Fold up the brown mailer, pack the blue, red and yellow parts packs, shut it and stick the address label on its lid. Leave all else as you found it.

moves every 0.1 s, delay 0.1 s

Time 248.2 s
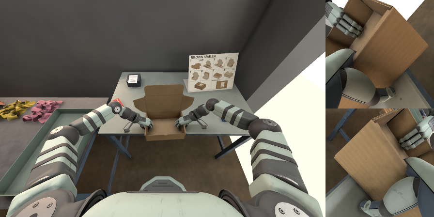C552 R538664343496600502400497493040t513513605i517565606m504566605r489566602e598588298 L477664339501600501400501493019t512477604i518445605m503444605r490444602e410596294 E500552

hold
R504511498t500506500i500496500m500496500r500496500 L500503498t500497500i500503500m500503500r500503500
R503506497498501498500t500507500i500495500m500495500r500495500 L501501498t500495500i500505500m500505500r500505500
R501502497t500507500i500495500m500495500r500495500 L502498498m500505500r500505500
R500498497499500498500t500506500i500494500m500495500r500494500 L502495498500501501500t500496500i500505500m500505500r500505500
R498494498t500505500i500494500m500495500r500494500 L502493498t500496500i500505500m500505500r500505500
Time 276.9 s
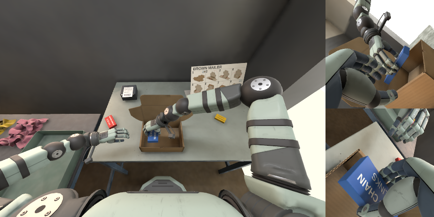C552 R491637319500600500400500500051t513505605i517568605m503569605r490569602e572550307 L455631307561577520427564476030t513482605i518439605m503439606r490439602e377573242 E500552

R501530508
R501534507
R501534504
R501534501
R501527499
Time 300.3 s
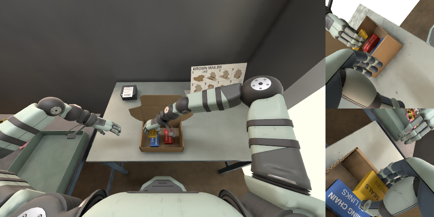C552 R491637320500600500400500501040t513514604i517566605m504566605r490566602e572549307 L435633314500600501400500501066t513500605i518421605m503421605r489421602e381572261 E500552

L501499499
L502499499
R501499499
hold
Ri501491499r499497499
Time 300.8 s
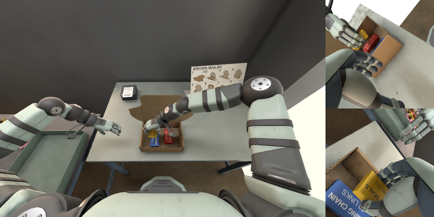C552 R491637320500600500400500501040t513514604i517566605m504566605r490566602e572550307 L435633314500600501400500501066t513500605i518421605m503421605r489421602e381572262 E500552

hold
R501505500
R501517502
R500525504
R500528504
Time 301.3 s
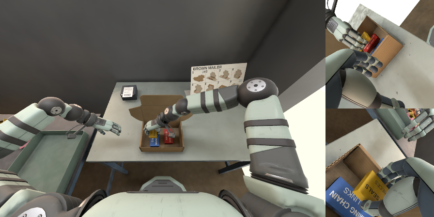C552 R491641321500600500400500501040t513514604i518566605m504566605r489566602e571552308 L435633314500600501400500501066t513500605i518421605m503421605r489421602e381572262 E500552

R501528502
R501528500e497523504
R501523499 L501499499
R500515499
R500509499
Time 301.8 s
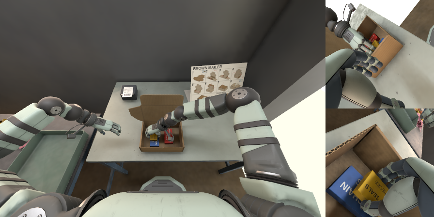C552 R491655322500600500400500501040t513514604i518566605m504566605r489566602e568562310 L435632314500600501400500501066t513500605i518421605m503421605r489421602e381572261 E500552

R501507499
R501505499
hold
hold
hold
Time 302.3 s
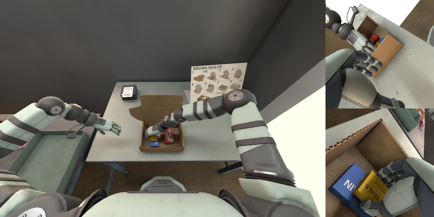C552 R491658322500600500400500501040t513514604i518566605m504566605r489566602e567565310 L435632315500600501400500501066t513500605i518421605m503421605r489421602e381572262 E500552

hold
hold
R502499499
R503499499
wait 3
Rt500509499i500495500m500497500r500499500
Rt500499500i500499500m500499500r500499500
Ri500501500m500501500r500501500
hold
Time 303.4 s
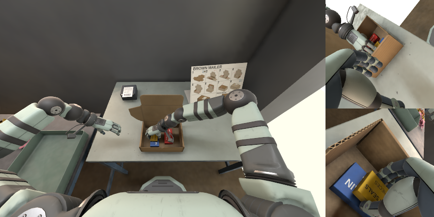C552 R491658322500600500400500501042t513512604i518567605m504567606r489567602e568565310 L435632315500600501400500501066t513500605i518421605m503421605r489421602e381572262 E500552

Rt500501500i500501500m500502500r500502500
Rt500499500i500501500r500502500
Rt500495500i500505500m500505500r500505500
Rt500491500i500508500m500508500r500508500
Rt499492500
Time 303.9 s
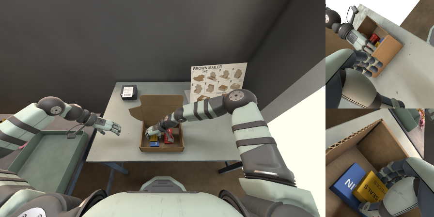C552 R491658322500600500400500501049t513509604i518571606m504571606r489571602e568565310 L435632315500600501400500501066t513500605i518421605m503421605r489421602e381572262 E500552

Rm500503500
Ri500501500r501501500
hold
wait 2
R501478498
R501457496
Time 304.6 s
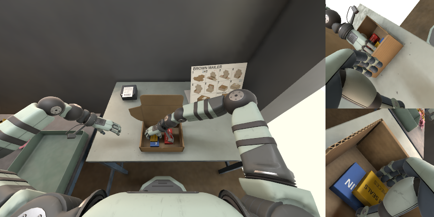C552 R491657322500600500400500501061t513503604i518576606m504576606r490576602e568565310 L435632315500600500400500501066t513500605i518421605m503421605r489421602e381572262 E500552

R503448491
R506452486e515468490
R520462485e525475487
R535474486e535481484
R546486488e542489481
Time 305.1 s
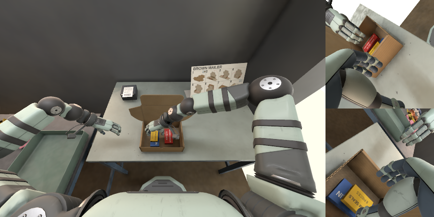C552 R497634317500600500400500501061t513503604i518576606m504576606r490576602e576548305 L435632315500600501400500501066t513500605i518421605m503421605r489421602e381572262 E500552

R551493490e544495478
R552496490e544498475
R548497490e540499474
R530498493e524500483
R511499497
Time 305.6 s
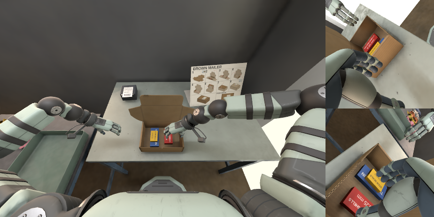C552 R521631311499600500400499501061t513503604i518576606m504576606r490576602e599545293 L435632315500600501400500501066t513500605i518421605m503421605r489421602e381572262 E500552

hold
hold
hold
hold
B497500500
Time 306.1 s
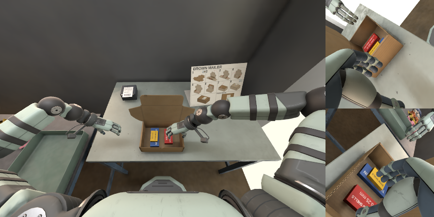C552 R522631311500600500400500501061t513503604i518576606m504576606r490576602e601545291 L435633315500600500400500501066t513500605i518421605m503421605r489421602e381572262 E500552

B488500500
B475501500
B462502500
B451502500
B442502500
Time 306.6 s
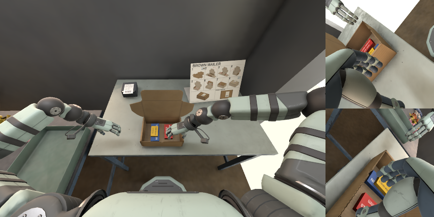C552 R522631310500600500400500501061t513503604i518576606m504576606r490576602e601544292 L435632313500600500400500501066t513500605i518421605m503421605r489421602e381572262 E500552

B437502500
B436502499
B438502499
B442502500
B449501500
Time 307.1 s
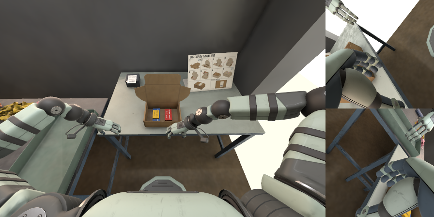C552 R522631311500600500400500501061t513503604i518576606m504576606r490576602e601545295 L435632315500600501400500501066t513500605i518421605m503421605r489421602e381572265 E500552

R501500500 B459501500
B471501500
B484501500
hold
hold
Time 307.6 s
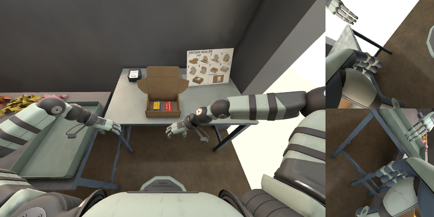C552 R522631312500600500400500501061t513503604i518576606m504576606r490576602e601545293 L435632316500600501400500501066t513500605i518421605m503421605r489421602e381572264 E500552

hold
hold
hold
hold
hold
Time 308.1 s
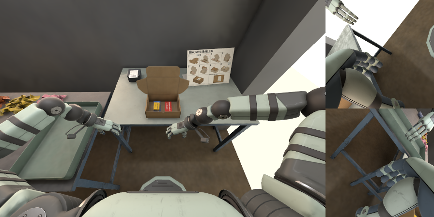C552 R522631311500600500400500501061t513503604i518576606m504576606r490576602e601545291 L435632315500600501400500501066t513500605i518421605m503421605r489421602e381572262 E500552

hold
hold
hold
hold
R501498499e500501499 L501498498e500502501
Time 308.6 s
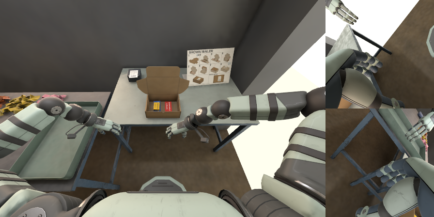C552 R522631311500600500400500501061t513503604i518576606m504576606r490576602e601545291 L435632315500600500400500501066t513500605i518421605m503421605r489421602e381572262 E500552

Re501503497 Le500506501
Re501506496 Le501510502
Re501507495 Le501511502
R501500499e501507495 Le501511502
Re501507496 L500500499e501510502
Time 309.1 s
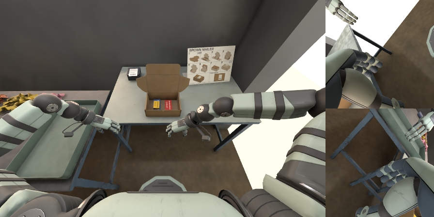C552 R522625311500600500400500501061t513503604i518576606m504576606r490576602e602541289 L435627315500600501400500501066t513500605i518421605m503421605r489421602e381570262 E500552

Le501507502
hold
R500500499
hold
L501500499
hold
R500496505500503501500t500503500i500498500m500497500r500497500 L504500503501500500500t500498500i500503500m500503500r500503500
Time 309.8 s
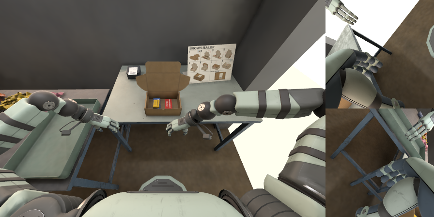C552 R522623311500600500400500501061t513503604i518576606m504576606r490576602e602540288 L435625315500600501400500501066t513500605i518421605m503421605r489421602e381570262 E500552

R499488518500510504500t500507500i500494500m500494500r500493500 L510500511503500500500t500494500i500506500m500507500r500507500
R497481529500515507500t500510500i500491500m500491500r500490500 L516500519504500500500t500491500i500509500m500510500r500510500
R497478533500517508500t500510500i500489500m500495500r500495500 L518501521505500500500t500489500i500511500m500511500r500511500
R497478533499517507500t500504500i500496500m500495500r500495500 L518501521506500500500t500489500i500511500m500511500r500511500
R497478532499517507500t500503500i500496500m500495500r500496500 L517501520505500500500t500490500i500511500m500510500r500510500
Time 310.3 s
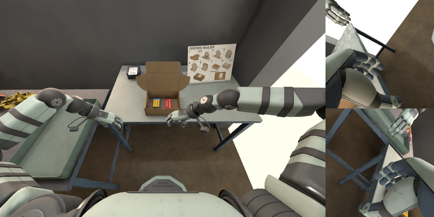C552 R521616322492600500402492519044t513511605i518567606m504568606r490567602e604541287 L440625322500600506400500501048t513492605i518430605m503431605r489430602e383571267 E500552

R496478531500517507500t500501500m500498500 L517500521505500500500t500492500i500505500m500505500r500505500
R496479532500518507500t500507499i500494499m500498499 L517501521506500500500t500497500i500504500m500504500r500504500
R496479532500518508500t500501500i500499500 L517501521506500500500t500501500i500501500m500501500
R497479531500517508500 L516501521505500500500t500496499i500505499m500502500
R497479531500517507500t500498500 L516501521504500500500t500499500i500501500m500501500
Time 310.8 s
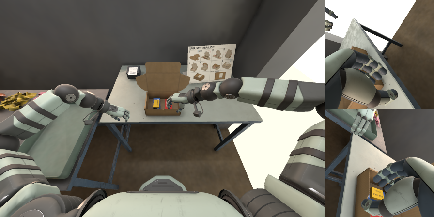C552 R518605339479598503415480549033t513517604i518561605m504564605r490564602e603540287 L449626334500599515400500501029t513482605i518441605m503440605r489440602e388572276 E500552

R496478532500517507500e492501507 L517501521504500500500t500496499i500502500
R496479532500517507500 L516502521505500500500t499500500i500498500
R496479531500517507500 L515502521504500500500
R496478531500517507500 L515502521504500500500
R496478531500517507500 L516502522504500500500
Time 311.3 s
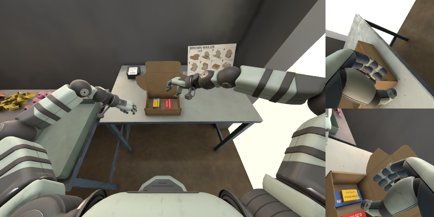C552 R516593357469594511438471573036t513515604i518563606m504563605r490564602e599539289 L457627346500598522400500501026t513480604i518442605m503441605r489441602e394572285 E500552

R495479532500517507500 L515503522504500500500
R495479533500517508500 L515503522503500500500e520506518
R494478534500517508500 L515503522503500500500e520504518
R494477535500517507500 L515503521503500500500e520502516
R493478536500517507500 L514502521503500500500
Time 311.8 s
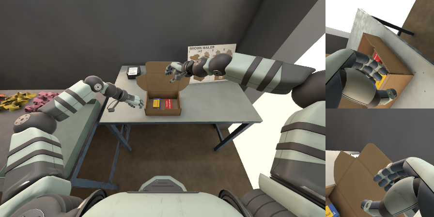C552 R513582376461589521468465588036t513515604i518563606m504563605r490564602e590536294 L465629358500596528400500501026t512480604i518441605m503441605r489441602e403574294 E500552

R492477538500518507500 L515502522504500500500
R493484541500516506500 L515503522504500500500
R494494544500512505500 L515502522503500500500
R497503537500507503500 L512502517502500500500
R499503519 L507501509
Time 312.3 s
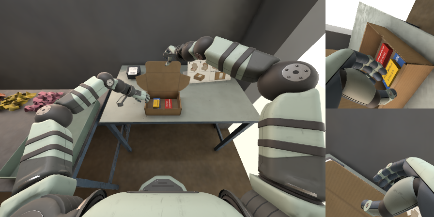C552 R510573398458585532498464593036t513515604i518563606m504563605r490564602e571537302 L473631371500594533400500501026t512480604i518441605m503441605r489441602e415573302 E500552

R501500503501501500500
hold
hold
hold
hold
